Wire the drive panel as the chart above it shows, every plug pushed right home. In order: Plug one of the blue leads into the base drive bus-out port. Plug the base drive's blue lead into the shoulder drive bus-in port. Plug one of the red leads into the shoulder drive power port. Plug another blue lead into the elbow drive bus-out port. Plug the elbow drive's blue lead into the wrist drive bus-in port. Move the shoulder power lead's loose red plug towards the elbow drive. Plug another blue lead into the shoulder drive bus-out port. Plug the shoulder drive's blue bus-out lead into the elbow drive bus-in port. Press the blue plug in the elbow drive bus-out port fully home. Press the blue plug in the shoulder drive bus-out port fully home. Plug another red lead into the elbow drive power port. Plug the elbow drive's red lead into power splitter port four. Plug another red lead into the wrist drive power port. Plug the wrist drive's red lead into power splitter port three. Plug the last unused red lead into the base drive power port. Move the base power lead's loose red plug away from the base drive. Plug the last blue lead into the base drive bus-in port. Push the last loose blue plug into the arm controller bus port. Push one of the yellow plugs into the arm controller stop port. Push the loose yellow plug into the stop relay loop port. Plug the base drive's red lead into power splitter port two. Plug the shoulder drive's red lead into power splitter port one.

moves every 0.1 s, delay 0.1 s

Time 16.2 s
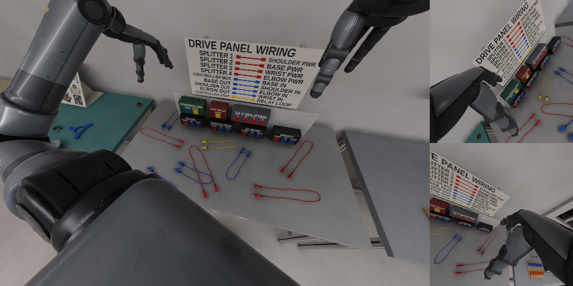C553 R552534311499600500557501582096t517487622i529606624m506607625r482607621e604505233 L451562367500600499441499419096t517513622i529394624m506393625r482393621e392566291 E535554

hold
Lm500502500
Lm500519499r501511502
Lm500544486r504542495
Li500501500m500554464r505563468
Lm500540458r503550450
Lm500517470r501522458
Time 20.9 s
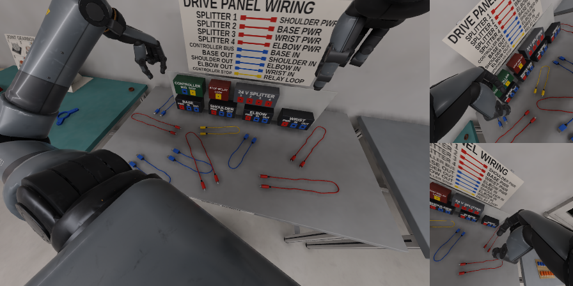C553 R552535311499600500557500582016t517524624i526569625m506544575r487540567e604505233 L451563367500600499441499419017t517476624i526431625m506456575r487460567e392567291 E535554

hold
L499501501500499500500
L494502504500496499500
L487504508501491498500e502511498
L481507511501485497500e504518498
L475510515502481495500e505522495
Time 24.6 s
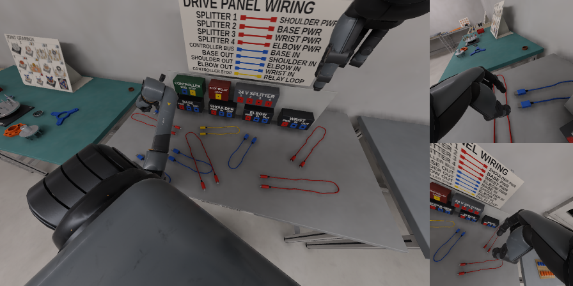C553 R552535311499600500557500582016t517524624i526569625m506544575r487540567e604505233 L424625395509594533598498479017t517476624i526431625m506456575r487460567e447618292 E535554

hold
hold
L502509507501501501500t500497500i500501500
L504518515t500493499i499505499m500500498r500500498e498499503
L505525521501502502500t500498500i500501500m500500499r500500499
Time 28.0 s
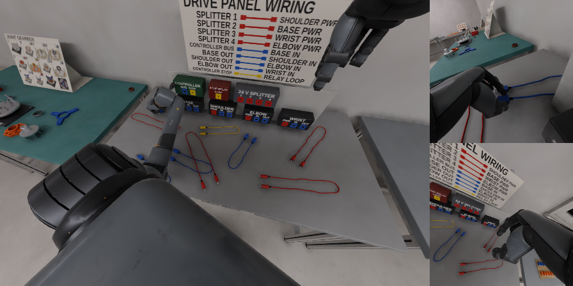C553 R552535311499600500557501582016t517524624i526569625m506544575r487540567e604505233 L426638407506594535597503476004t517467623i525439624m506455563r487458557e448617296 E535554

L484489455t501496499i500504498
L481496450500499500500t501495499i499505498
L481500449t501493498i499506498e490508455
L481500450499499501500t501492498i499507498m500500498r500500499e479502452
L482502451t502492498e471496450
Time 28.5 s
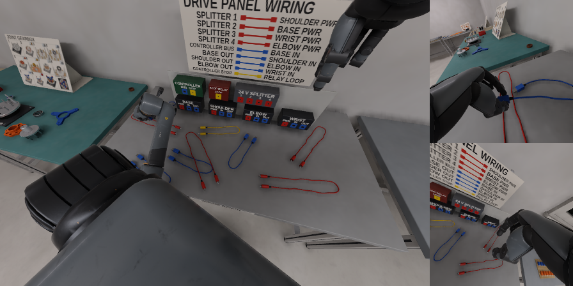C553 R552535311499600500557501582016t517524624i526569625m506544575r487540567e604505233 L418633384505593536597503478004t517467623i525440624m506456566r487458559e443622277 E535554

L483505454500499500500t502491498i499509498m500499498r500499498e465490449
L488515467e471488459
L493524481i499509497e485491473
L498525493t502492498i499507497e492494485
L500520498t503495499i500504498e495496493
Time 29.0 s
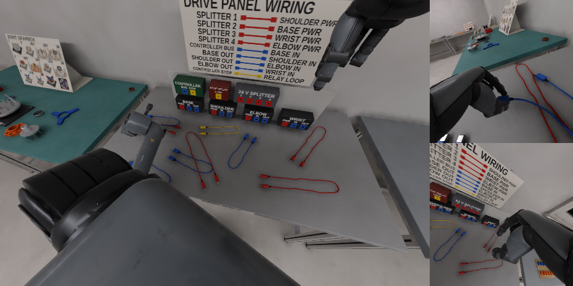C553 R552535311499600500557500582016t517524624i526569625m506544575r487540567e604505234 L410639364504593536598504479003t516467623i525440625m506455564r486457557e429618254 E535554

L500511500t503496499i500503499m500501501r500501501
Lm500501502r500501502
Lt501496499m500501503
Lt501497499
L500501500499500500500r500500501
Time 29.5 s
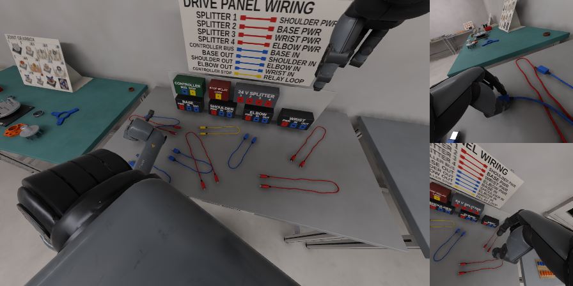C553 R552535311499600500557500582016t517524624i526569625m506544575r487540567e604505233 L410644364504593536598504479003t518467623i525439625m506456566r487458558e428617252 E535554

Li500505498
L501501502493499502500t501496499
L502503504481498507500
L503503506472498511500t500496499
L503504507469498513500
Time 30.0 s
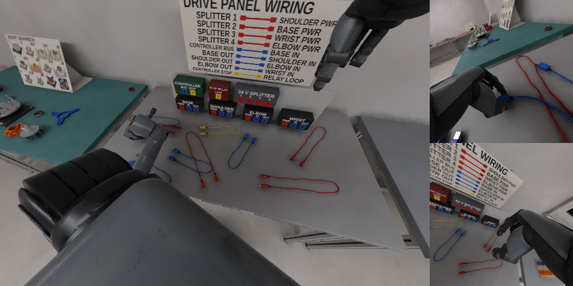C553 R552535311499600500557500582016t517524624i526569625m506544575r487540567e604505234 L410644364499597524598506480003t518467623i525439624m506456567r487458559e427618259 E535554

L503505507468497513500
L502506506468497512500t500498500i500505499
L499507506468496512500t500500501e531501547
L499509505468496513500r500501501e555506543
L502511504468497513500m500500501e557501539
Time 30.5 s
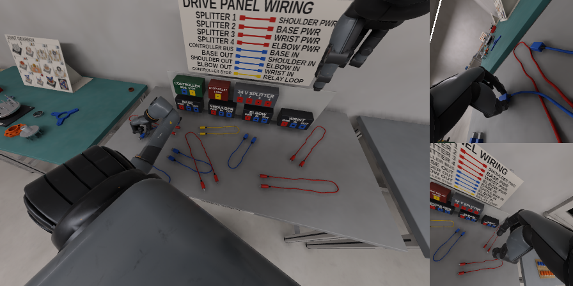C553 R552535311499600500557500582016t517524624i526569625m506544575r487540567e604505234 L410643366477592468596517478003t517466623i525438625m506456567r487458559e432616287 E535554

L503512503467498513500i500504499e545493537
L502511501474498510500t504500500e529491528
hold
Lr500500501
L499507497499501499500
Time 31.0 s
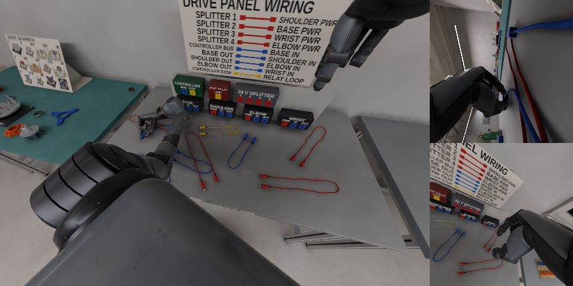C553 R552535311499600500557500582016t517524624i526569625m506544575r487540567e604505233 L411643367464563431593524473002t515465623i525438625m506456568r487459560e451613304 E535554

Lm500500501
hold
hold
Lt504496499i499511496
L499506498t505489497i499518493m500500499r500500499e505501498
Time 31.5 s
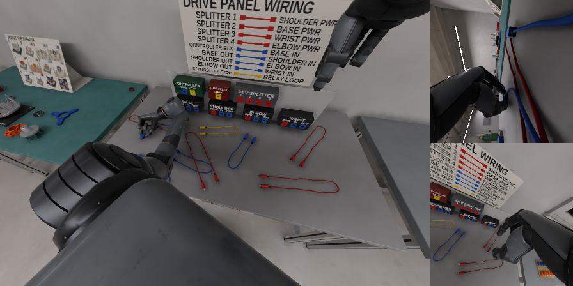C553 R552535311499600500557500582016t517524624i526569625m506544575r487540567e604505233 L411644367463563431593524472002t516465622i525438625m506456569r487459561e451613304 E535554

L499502498t505483494i498524490m500500497r500499498e507502498
L499495498t506483494r500499497e506502498
L501484499i498521491m500500497e508501499
L505474500500502500500t506484495i499517493m500499498r500499498e513501499
L516471500500512500500t505491498i499511496m500499498r500499498e519509486
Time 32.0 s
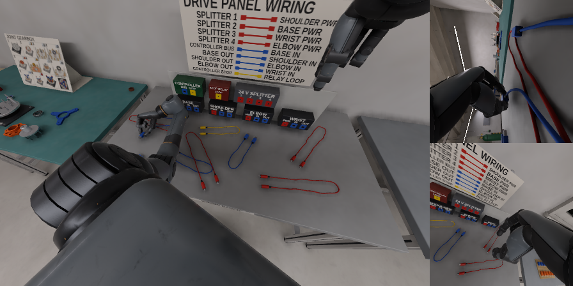C553 R552535311499600500557501582016t517524624i526569625m506544575r487540567e604505233 L412639366463563431593523472001t516466623i525441624m506456565r487458558e455614303 E535554

L526474499500523501500t504492498i499510497e516516471
L531483499500530501500t504488497i499512496
L531492500500534501500t503485495i499514494
L529497499501536501500t503483494i498516493
L528499499501535501500t504481493i499518492e474510454
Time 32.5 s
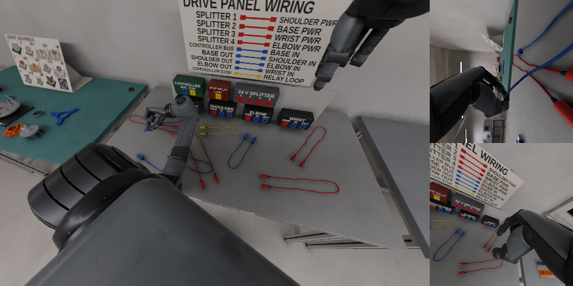C553 R552535311499600500557501582016t517524624i526569625m506544575r487540567e604505233 L425630367435563457569524431003t517467623i525441624m506455564r486457556e460621288 E535554

L526500499501535500500t504480492i498520491e454503461
L525501499500536500500e444496465
L524501499500536500500t505480493e450492465
L523501499500535499500e458489465
L522501499500535499500
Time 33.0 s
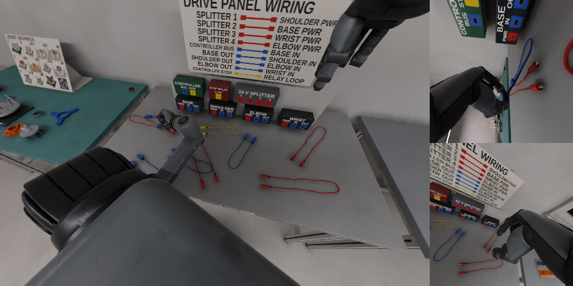C553 R552535311499600500557501582016t517524624i526569625m506544575r487540567e604505233 L438630368423563506512525404002t516466623i525441624m506455564r486457556e439622266 E535554

L522501498500536499500
L521501499501536499500
L520501500501536499500
L520501500500536499500e454466488
L521501500500536499500e454462496
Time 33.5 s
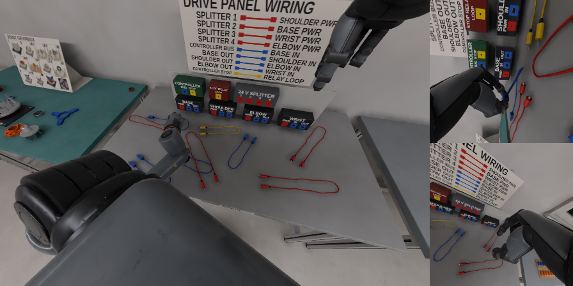C553 R552535311499600500557501582016t517524624i526569625m506544575r487540567e604505233 L450631369443564552452525416002t517466623i525441624m506455564r486457556e418612251 E535554

L521502502500536499500
L521502505499536499500
L520503509499536499500
L519504513500537499500
L518505519500536499500
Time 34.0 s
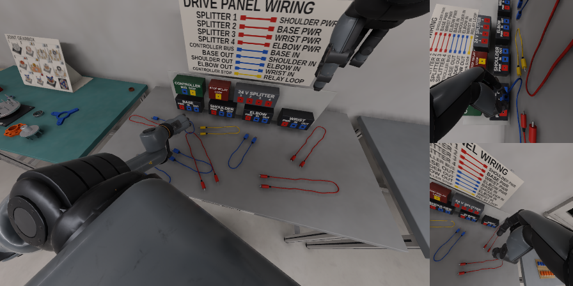C553 R552535311499600500557500582016t517524624i526569625m506544575r487540567e604505233 L463632372488565575411526463002t517466623i525441624m506455564r486457556e397591256 E535554

L516505525499534499500
L513506532499526499500
L510505536499517499500
L507504532499508500500
L505502524
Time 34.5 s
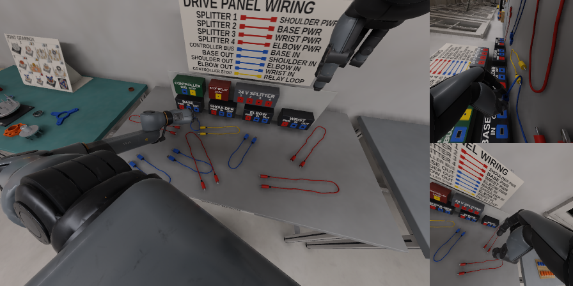C553 R552535311499600500557500582016t517524624i526569625m506544575r487540567e604505233 L472635386524565572404527508002t517466623i525441624m506455564r486457556e393579283 E535554

L502501513
Lt506483494i499517492
Lt506485495i499515494
Lt505492498i499509497m500500499
Lt504492498
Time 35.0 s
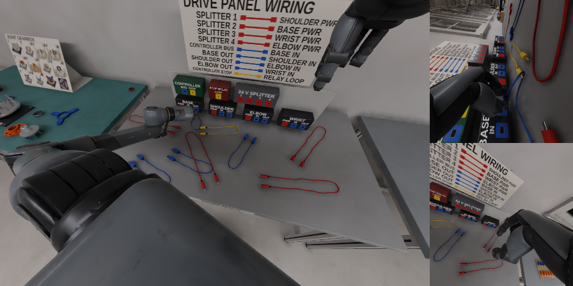C553 R552535311499600500557500582016t517524624i526569625m506544575r487540567e604505233 L473635391524565572404527508003t518466623i525441624m506455564r486457556e396579290 E535554

hold
Li499509497
hold
hold
hold
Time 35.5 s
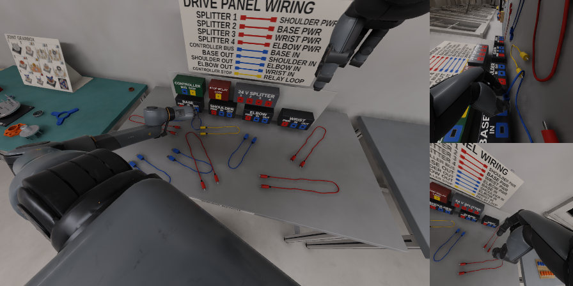C553 R552535311499600500557500582016t517524624i526569625m506544575r487540567e604505233 L472635391524565572404527508004t519467624i525440624m506455563r486457556e396579290 E535554

hold
Lt501491498
L500500501501501501500
L500499506504502505500
L499498510506502509500
L499498512505502508500
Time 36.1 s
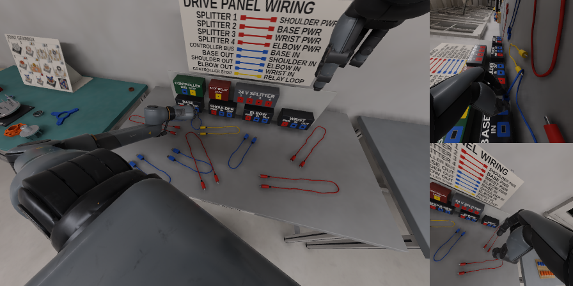C553 R552535311499600500557500582016t517524624i526569625m506544575r487540567e604505233 L472635393522564574403521511004t518467624i525440624m506455563r486457556e396578291 E535554

L500499510503501505500
L500499506501500503500
hold
hold
hold
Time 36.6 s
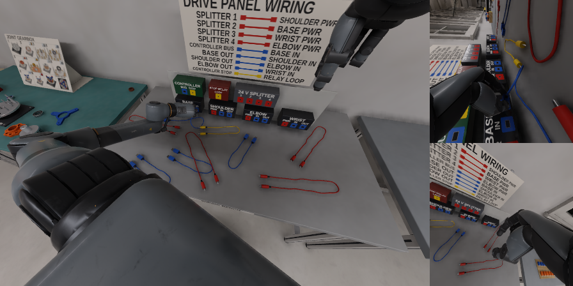C553 R552535311499600500557500582016t517524624i526569625m506544575r487540567e604505233 L472635397519562576402514512004t518467624i525440624m506455563r486457556e397576295 E535554

hold
hold
hold
hold
hold
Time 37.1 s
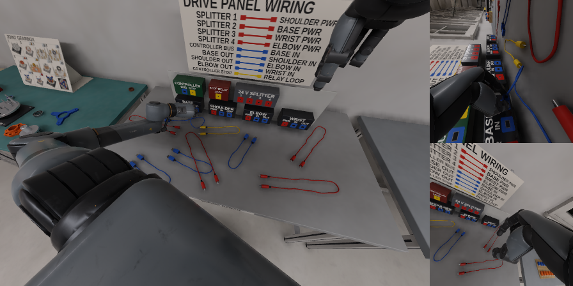C553 R552535311499600500557500582016t517524624i526569625m506544575r487540567e604505233 L472635397518562576402514512004t518467624i525440624m506455563r486457556e397576295 E535554

hold
hold
hold
hold
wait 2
L502501501500498501500
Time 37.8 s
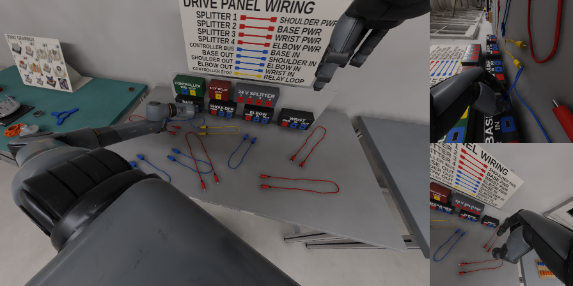C553 R552535311499600500557500582016t517524624i526569625m506544575r487540567e604505233 L472635397519562576402514512004t518467624i525440624m506455563r486457556e397576295 E535554

L503501502500495502500
L504500505
L503500507
L501499506
Lt501488496i499510496
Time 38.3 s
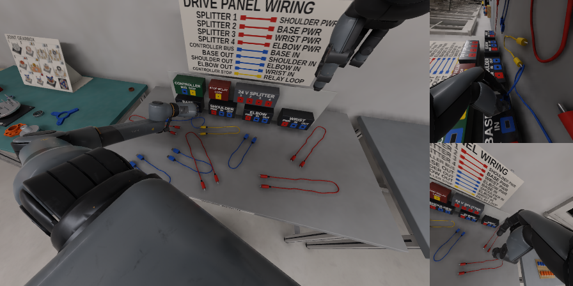C553 R552535311499600500557500582016t517524624i526569625m506544575r487540567e604505233 L473635399514563577401512508004t518468624i525441624m506455563r486457556e398576297 E535554

Lt501485495i499512495
Lt502483494i499514494
Lt504481494i499515494
Lt505480493i499517493
Lt505479492i499518492
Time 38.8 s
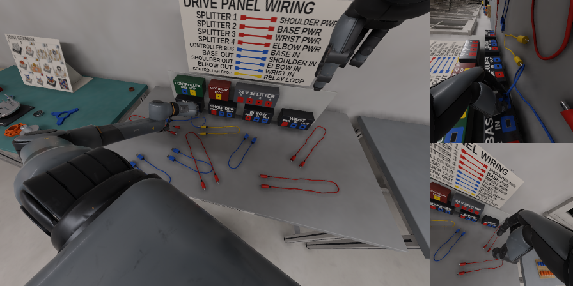C553 R552535311499600500557500582016t517524624i526569625m506544575r487540567e604505233 L473635399514563577401512508002t516467623i525441624m506455563r486457556e398576297 E535554

hold
hold
hold
hold
hold
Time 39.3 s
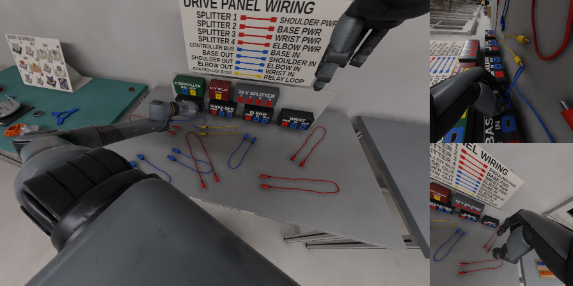C553 R552535311499600500557500582016t517524624i526569625m506544575r487540567e604505233 L473635399514563577401512508002t516466623i525441624m506455563r486457556e398576297 E535554

hold
hold
hold
Lt506483494i499516493
Lt506486495i499514494
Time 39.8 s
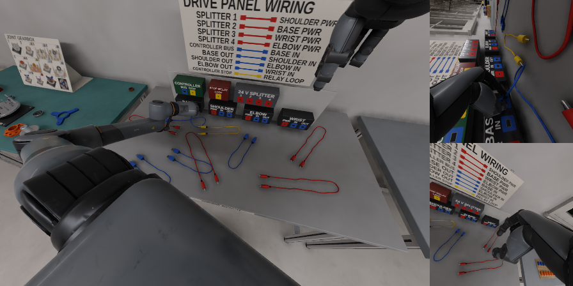C553 R552535311499600500557500582016t517524624i526569625m506544575r487540567e604505233 L473635400514563577401512508000t516464622i524442623m506455563r486457556e398576297 E535554

L500500499t505487496i499512496
L500501498t504493498i499506498
L500501497
L499500496
L499499496i499508497
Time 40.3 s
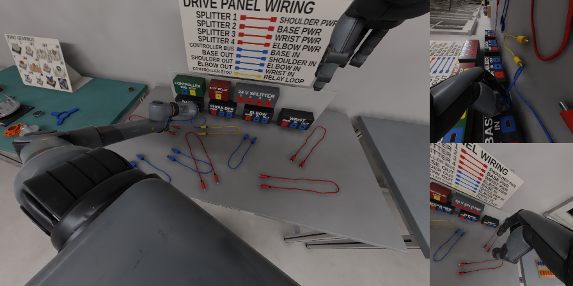C553 R552535311499600500557501582016t517524624i526569625m506544575r487540567e604505233 L473635399514563577401512508002t518466623i525441624m506455563r486457556e398576296 E535554

hold
hold
hold
hold
L500500500
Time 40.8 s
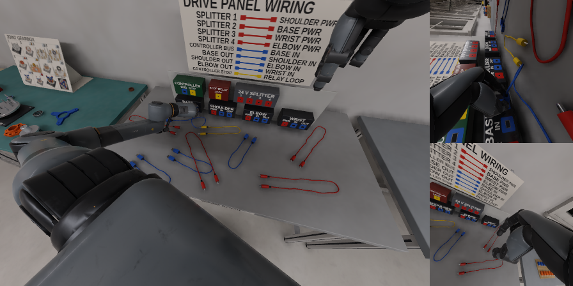C553 R552535311499600500557500582016t517524624i526569625m506544575r487540567e604505233 L473635398514563577401512508003t518467623i525440624m506455563r486457556e397576296 E535554

hold
hold
hold
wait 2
L499500501502503497500
L498500503504505494500
